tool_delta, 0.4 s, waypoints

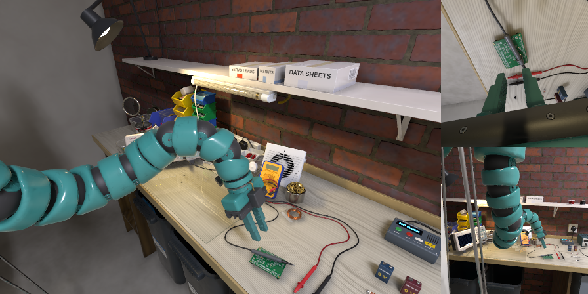R 84 432 405, 36 91 -23, 63 -5 77, 24. Camera 1331, -1 45 89, 100 2 0

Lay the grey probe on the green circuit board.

done
